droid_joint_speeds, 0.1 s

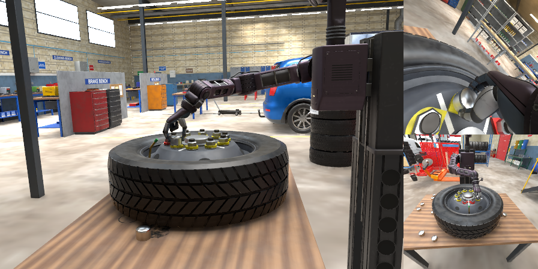R joints 79 5 -86 63 50 -63 54, 630 80 242, 1 1 -100, 98 21 1, 36, tips 13 14 104, 20 63 105, 4 61 105, -8 36 47, -18 35 43. Torso joints 697. Base. Camera 328 1260 463, 17 -97 -17, -99 -16 -3

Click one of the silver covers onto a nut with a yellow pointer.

[-0.04, -0.03, -0.01, -0.09, -0.02, 0.06, -0.03, 0.74, 0.000, 0.000, 0.000, 0.000, 0.000, 0.000, 0.000, 0.000, 0.000, 0.000, 0.000, 0.000, 0.000, 0.000, 0.000, -0.001, 0.000, 0.000, 0.00]
